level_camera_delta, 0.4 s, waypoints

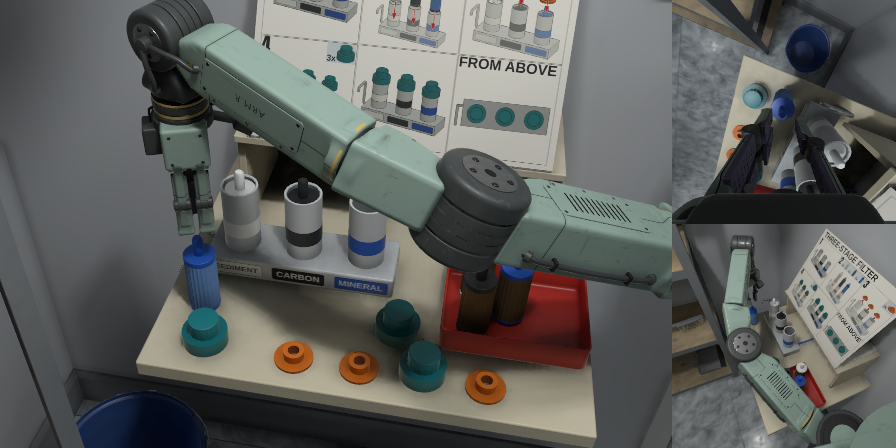R -168 625 758, 0 100 0, -19 0 98, 29. Base. Camera 791, 1 65 76, 100 -1 0

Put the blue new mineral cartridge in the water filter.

R498505498500499500500 B500500500
